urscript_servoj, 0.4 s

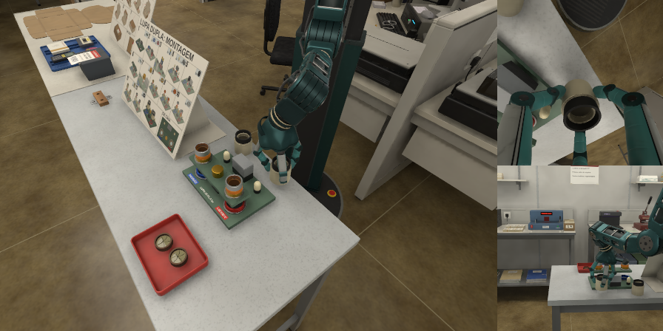R joints -3 13 85 -30 -101 -85, 451 -9 60, 2 17 -99, 11 98 17, 49, tips 0 -34 152, 27 16 151, -28 16 152. Torso joints 830. Base. Camera 939 77 588, -65 -23 -73, -35 94 1
servoj([-0.0567, 0.2236, 1.4802, -0.5289, -1.7679, -1.4883])
rq_move(170)
set_thumb([0.000, -0.034, 0.152])
set_index([0.027, 0.016, 0.151])
set_middle([-0.028, 0.016, 0.152])
set_torso([0.830])
set_base([0.000, 0.000, 0.0000])

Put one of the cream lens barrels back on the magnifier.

servoj([-0.0143, 0.3096, 1.6555, -0.5572, -1.8748, -1.8361])
rq_move(196)
set_thumb([0.000, -0.020, 0.147])
set_index([0.010, 0.006, 0.145])
set_middle([-0.009, 0.006, 0.144])
set_base([0.000, 0.000, 0.0006])
